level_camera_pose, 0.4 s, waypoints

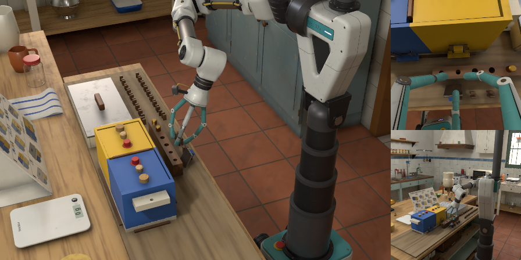R -74 1101 1518, -38 91 -15, 17 23 96, 37, tips 0 -25 199, 21 13 200, -21 12 199. Base. Camera 1212, -1 57 82, 100 2 0
R481775630462591485517523596037t500500500i500500500m500500500 B500500500

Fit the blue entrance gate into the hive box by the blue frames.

R497784633460590485512521597038t500499500
